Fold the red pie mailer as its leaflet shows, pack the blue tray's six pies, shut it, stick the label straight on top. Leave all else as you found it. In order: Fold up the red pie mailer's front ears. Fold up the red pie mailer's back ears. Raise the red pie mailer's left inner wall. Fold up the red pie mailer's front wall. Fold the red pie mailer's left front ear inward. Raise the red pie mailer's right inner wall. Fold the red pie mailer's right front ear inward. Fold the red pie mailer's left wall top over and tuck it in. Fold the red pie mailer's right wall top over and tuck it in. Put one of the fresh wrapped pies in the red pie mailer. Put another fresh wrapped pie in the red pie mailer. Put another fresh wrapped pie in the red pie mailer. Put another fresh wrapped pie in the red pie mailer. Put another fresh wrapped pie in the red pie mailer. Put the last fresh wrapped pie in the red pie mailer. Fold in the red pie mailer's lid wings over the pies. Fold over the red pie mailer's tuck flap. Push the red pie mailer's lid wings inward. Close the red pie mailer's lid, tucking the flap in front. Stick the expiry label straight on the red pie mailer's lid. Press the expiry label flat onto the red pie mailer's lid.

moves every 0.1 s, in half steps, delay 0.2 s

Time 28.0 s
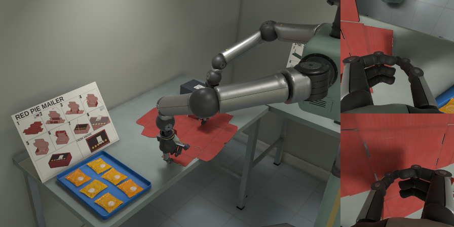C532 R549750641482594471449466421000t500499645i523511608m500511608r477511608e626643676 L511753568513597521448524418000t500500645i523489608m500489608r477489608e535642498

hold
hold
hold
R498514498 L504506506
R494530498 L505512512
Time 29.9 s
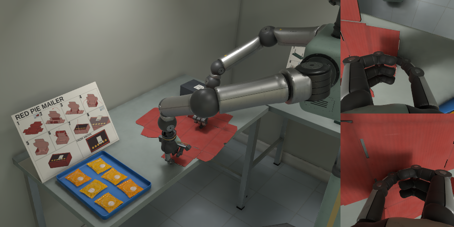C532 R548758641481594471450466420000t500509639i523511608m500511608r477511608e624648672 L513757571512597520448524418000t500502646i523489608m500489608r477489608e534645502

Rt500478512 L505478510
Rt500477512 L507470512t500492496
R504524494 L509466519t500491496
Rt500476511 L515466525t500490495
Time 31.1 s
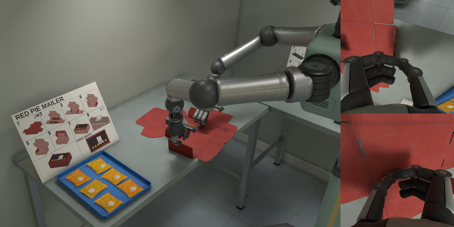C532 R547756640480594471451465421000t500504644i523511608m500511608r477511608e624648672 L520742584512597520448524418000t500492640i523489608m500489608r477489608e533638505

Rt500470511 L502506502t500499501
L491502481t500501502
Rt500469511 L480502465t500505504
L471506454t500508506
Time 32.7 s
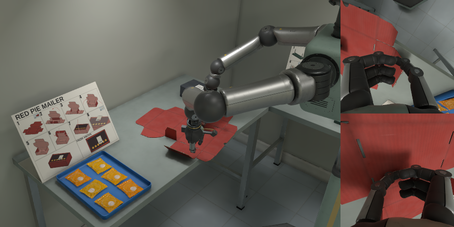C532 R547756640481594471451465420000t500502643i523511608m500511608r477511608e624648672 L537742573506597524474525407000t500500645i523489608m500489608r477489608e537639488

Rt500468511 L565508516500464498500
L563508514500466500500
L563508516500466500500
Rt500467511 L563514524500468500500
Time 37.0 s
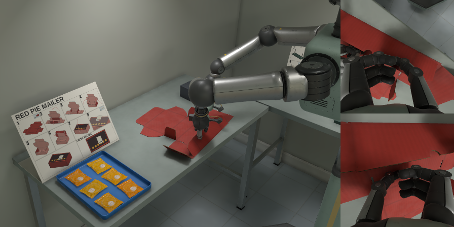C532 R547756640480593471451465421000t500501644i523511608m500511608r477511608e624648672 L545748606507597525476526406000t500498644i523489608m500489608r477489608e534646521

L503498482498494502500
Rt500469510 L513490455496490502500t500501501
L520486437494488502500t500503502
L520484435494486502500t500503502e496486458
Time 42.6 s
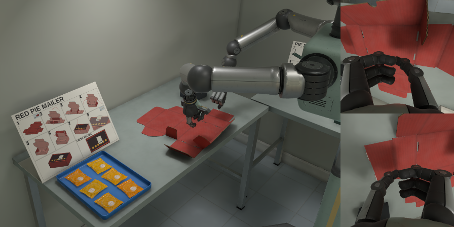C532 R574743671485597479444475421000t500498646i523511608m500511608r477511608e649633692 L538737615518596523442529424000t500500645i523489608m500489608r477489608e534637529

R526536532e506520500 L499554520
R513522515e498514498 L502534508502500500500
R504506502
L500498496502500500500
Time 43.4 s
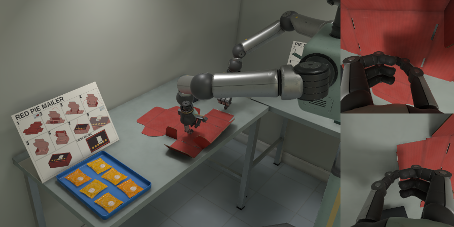C532 R583752683487597480446476419000t500500645i523511608m500511608r477511608e654635694 L536751622519594528448534422000t500500645i523489608m500489608r477489608e537647536

R500500496 L504496496
hold
R500498496
hold
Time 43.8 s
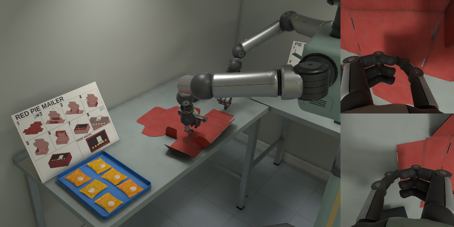C532 R583752683487597480446476419000t500500645i523511608m500511608r477511608e654636693 L536751622519594528448534422000t500500645i523489608m500489608r477489608e537647535

hold
R506506506500498500500 L506516502500498500500
R507512510 L512532507
R506518506 L510542505
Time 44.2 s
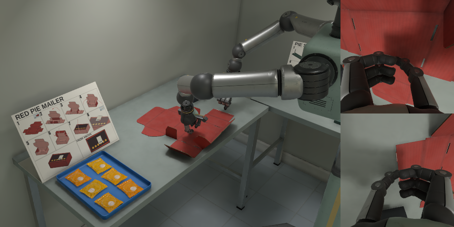C532 R583752683487597480446476419000t500500645i523511608m500511608r477511608e654636693 L536751622519594528448534422000t500500645i523489608m500489608r477489608e537647535

R502520500 L504540502
R498514494 L502534498t500501501
R493504488 L504534494t500505503
R491502485 L506530496t500509507
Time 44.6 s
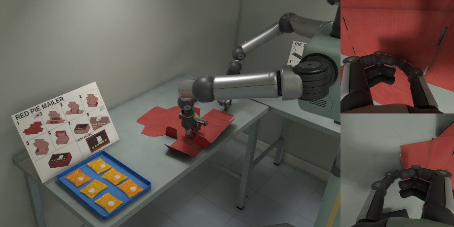C532 R584755684487597480447476419000t500500645i523511608m500511608r477511608e653638693 L538758623519594529449534421000t500497643i523489608m500489608r477489608e539652538

R491502489t500499500 Lt500510507
Lt500512508
Lt500514509
R494504494 Lt500516510
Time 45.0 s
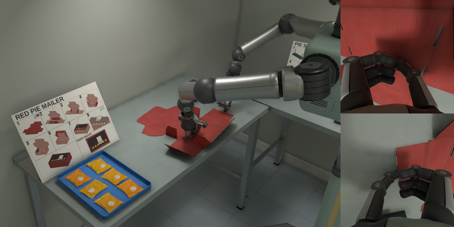C532 R583756682487597480447476419000t500499645i523511608m500511608r477511608e652639692 L537759623518594529449534421000t500489638i523489608m500489608r477489608e540653539

Rt500502500 Lt500517511
Lt500519511
R496498496t500503499 Lt500521512
R494494494 Lt500522512
R494486494t500504499 Lt500524512
R494478494t500505498 Lt500526513
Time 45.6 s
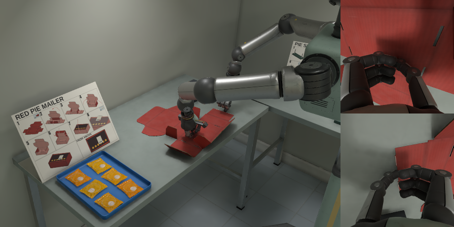C532 R583756682487597480447476419000t500498646i523511608m500511608r477511608e651639692 L537759623518594529449535421000t500489638i523489608m500489608r477489608e539653538

R492472492t500507497 Lt500528513
R489466487t500508496 Lt500529513
R485464479t500509496 Lt500531514
R480466473t500510495 Lt500533514
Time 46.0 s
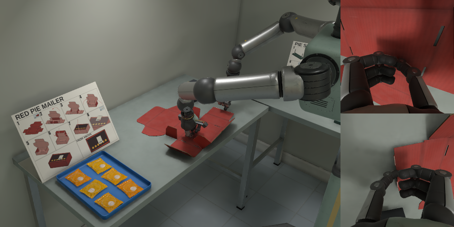C532 R583752681487597480447476419000t500496647i523511608m500511608r477511608e652637693 L537759623519594530449535422000t500490639i523489608m500489608r477489608e539653538

R474470464t500511495 Lt500534514
R470476458t500512494e478486493 Lt500534513
R465486452t500513494 Lt500535513
R463498446t500514493 Lt500536512
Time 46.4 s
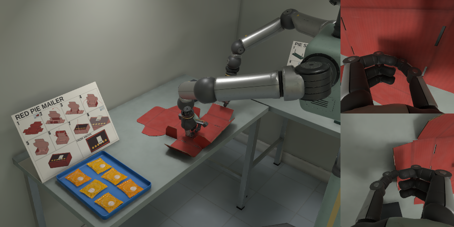C532 R581744678487597481446477419000t500494648i523511608m500511608r477511608e652633693 L537758623519594530449535422000t500493641i523489608m500489608r477489608e539653538

R465512450t500511495 Lt500537512
R476516467t500502500 Lt500538512
R487510485t500500502
R498506498 Lt500540512
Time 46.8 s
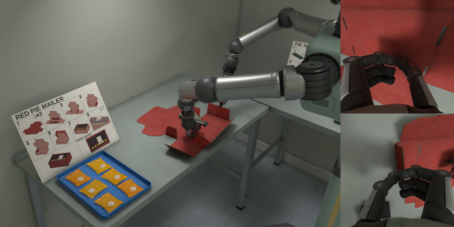C532 R575741669487597480447476419000t500511638i523511608m500511608r477511608e647632691 L538758624519593530449536422000t500495642i523489608m500489608r477489608e540652539

R509502517t500500501
R520502531t500498502 Lt500540512
R526502542t500496503 Lt500540512
R529504548t500494504
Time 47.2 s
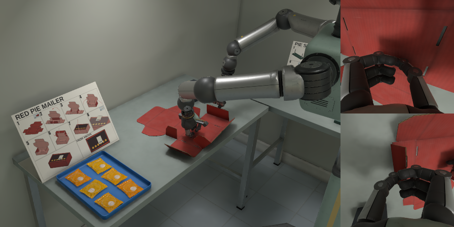C532 R574743668487597480447476419000t500511640i523511608m500511608r477511608e646633691 L538758624519593530449536422000t500495642i523489608m500489608r477489608e539652539

R531502550t500493504e529494512
R532498540t500491503e527490512
R544488497t500494502e541484514 Lt500539512
R557482451500502500500e553484519
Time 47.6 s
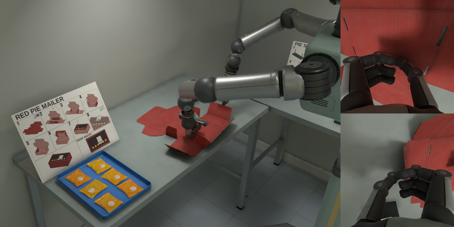C532 R580744677487597480447476419000t500507643i523511608m500511608r477511608e653632693 L538758624519593530449536422000t500496642i523489608m500489608r477489608e539652539

R554490435502514498500
R542500438504526496500
R533508442504532494500
R529514440502534494500
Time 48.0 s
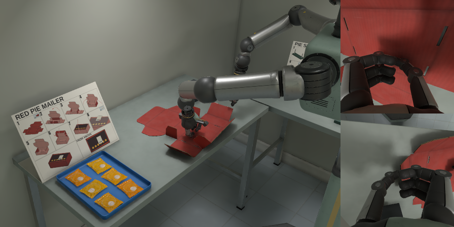C532 R592741672486597481443476421000t500501645i523511608m500511608r477511608e663629697 L538758624519593530449536422000t500497642i523489608m500489608r477489608e539652539

R527516441502534496500
R524516439504534496500
R504520436502526496500e461516490
R477526439502516498500
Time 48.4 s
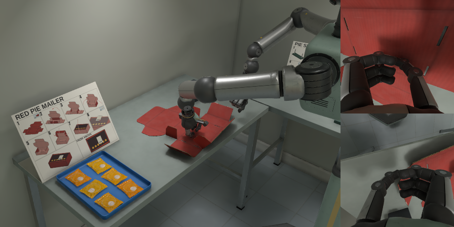C532 R599743660485598487425480437000t500500645i523511608m500511608r477511608e666633697 L538758624519593530449536422000t500497642i523489608m500489608r477489608e539652539

R467526446500508498500
R466520460
R479510479
R492504494500500500500
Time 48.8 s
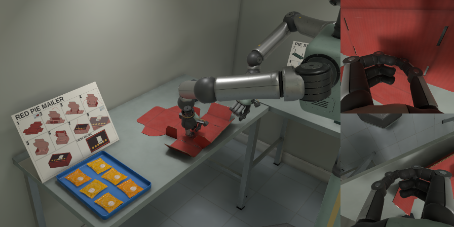C532 R597748647485598491416482448000t500500645i523511608m500511608r477511608e655637694 L538758624519593530449536422000t500497642i523489608m500489608r477489608e539652539

hold
hold
hold
hold
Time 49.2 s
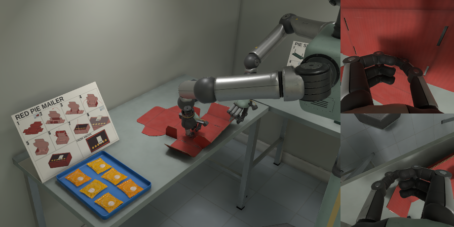C532 R595750644485598491416483448000t500500645i523511608m500511608r477511608e652639692 L538758624519593530449536422000t500497642i523489608m500489608r477489608e539652539

R496502502
hold
R496500502
hold
hold
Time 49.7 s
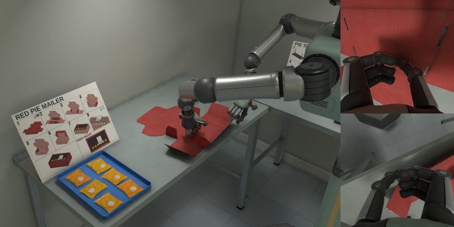C532 R594750644485598491416483448000t500500645i523511608m500511608r477511608e652639692 L538758624519593530449536422000t500497642i523489608m500489608r477489608e539652539

R498502500
R490500507
R475496523
R462488532
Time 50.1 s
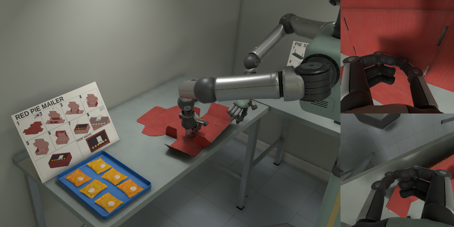C532 R594750644485598491416483448000t500500645i523511608m500511608r477511608e652639692 L538758624519593530449536422000t500497642i523489608m500489608r477489608e539652539

R456480530e484482495
R446482529500494500500e469478488
R430492530500484500500e457488482
R429500524500478500500
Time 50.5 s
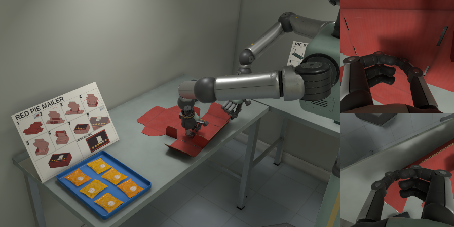C532 R586746650485598491417482448000t500500645i523511608m500511608r477511608e650637692 L538758624519593530449536422000t500497642i523489608m500489608r477489608e539652539

R445502511500478500500
R460500502500478500500
R466500498500476500500
R468500492500476500500
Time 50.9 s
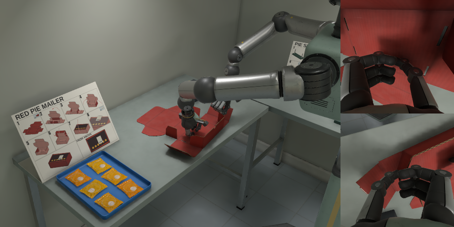C532 R573746654487598488426483435000t500500645i523511608m500511608r477511608e641635688 L538758624519593530449536422000t500497642i523489608m500489608r477489608e539652539

R473502486500478500500
R473502480500478500500t500501499
R475502479500478500500
R481500479500474500500
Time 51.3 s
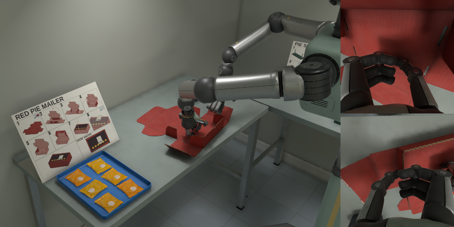C532 R567746652489598486438483423000t500500645i523511608m500511608r477511608e635635684 L538758624519593530449536422000t500497642i523489608m500489608r477489608e539652539

R489500479500466500500
R495502480500462500500e475486481
R497502480500462500500
R495500480500462500500
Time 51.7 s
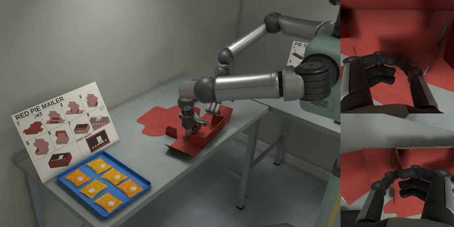C532 R564746647493598484457483411000t500500645i523511608m500511608r477511608e629634680 L538758624519593530449536422000t500497642i523489608m500489608r477489608e539652539

R497502480500462500500
R499502480500464500500
R503502482500466500500
R507500482500468500500t500499500
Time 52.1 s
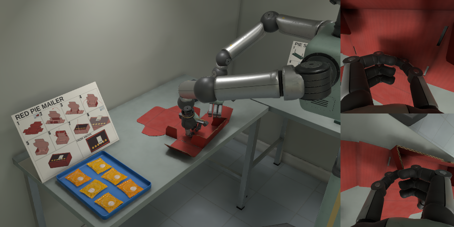C532 R564746642497599483484483403000t500500645i523511608m500511608r477511608e624632676 L538758624519593530449536422000t500497642i523489608m500489608r477489608e540652539

R507500482500470500500t500499501
R507502480500470500500
R507502480498470500500e490502491
R515502477498472498500e494508496
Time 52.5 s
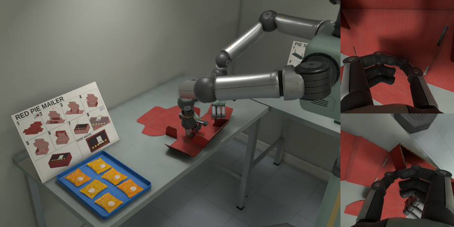C532 R566746638501599483508483402000t500500645i523511608m500511608r477511608e621630673 L538758624519593530449536422000t500497642i523489608m500489608r477489608e540652539

R528502470500474498500
R528500472500480500500t500501500
R515500485
R504488498500508500500t500502499
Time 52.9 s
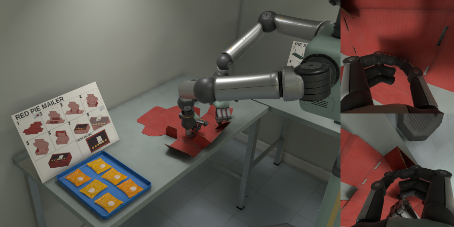C532 R570746632505599484527483405000t500499646i523511608m500511608r477511608e620630672 L538758624519593530449536422000t500497642i523489608m500489608r477489608e539652539

R498464506500524500500
R498452508500536500500
R504458502500540498500
R512472497498538498500
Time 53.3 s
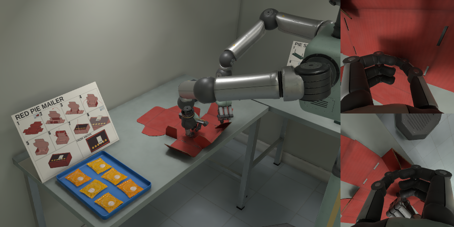C532 R571741632502599483518483403000t500500645i523511608m500511608r477511608e622628674 L538758624519593530449536422000t500497642i523489608m500489608r477489608e539652539

R514484493498538500500
R519494489498538500500t500499500
R523500485498538500500e523508519
R525504483498538500500e521510517
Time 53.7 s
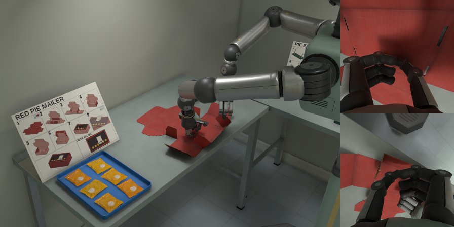C532 R574735631498598482489482402000t500500645i523511608m500511608r477511608e628627679 L538758624519593530449536422000t500497642i523489608m500489608r477489608e539652539

R525506483498538500500e519512515
R523508483498538502500
R519512485498538502500
R517520487496538500500
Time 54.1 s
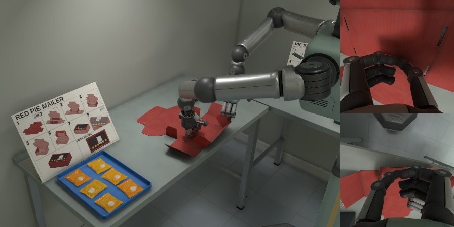C532 R580736627492598482462481410000t500500645i523511608m500511608r477511608e633629683 L538758624519593530449536422000t500497642i523489608m500489608r477489608e539652539

R513526489498538502500t500501500
R511532491498538502500
R506538494498538502500
R504542498498540502500e504532498
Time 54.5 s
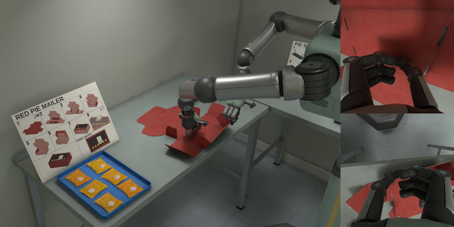C532 R583739625487598483440479423000t500500645i523511608m500511608r477511608e637634685 L538758624519593530449536422000t500497642i523489608m500489608r477489608e539652539

R502542498498538502500
R496534502498534502500
R485514509498528502500
R479500517500522502500
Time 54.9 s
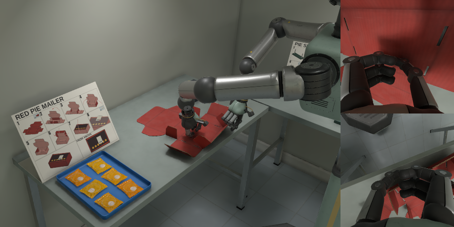C532 R584749624480597487419476446000t500500645i523511608m500511608r477511608e638642685 L538758624519593530449536422000t500497642i523489608m500489608r477489608e539652539

R479498517500520502500
R477492519
R471480524500496502500
R468478526500484502500
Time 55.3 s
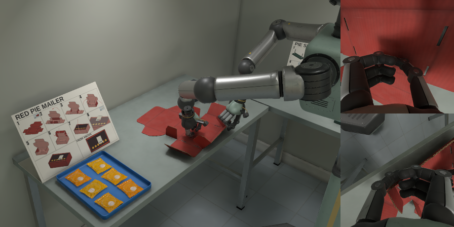C532 R580749627477597490412475460000t500500645i523511608m500511608r477511608e639644685 L538758624519593530449536422000t500497642i523489608m500489608r477489608e539652539

R470484526500484500500
R477490521500488500500
R485496511500492500500
R510492499502488496500e496486500
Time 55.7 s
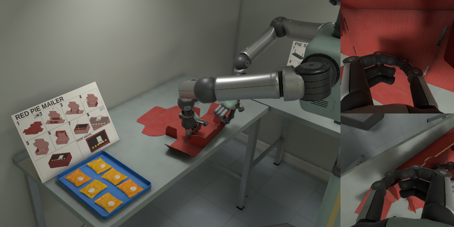C532 R574745632477597488416474452000t500500645i523511608m500511608r477511608e639641686 L538758624519593530449536422000t500497642i523489608m500489608r477489608e539652539

R545482485504478492500e498474502
R554464497507470490500
R532438534506466492500
R496430564504466492500
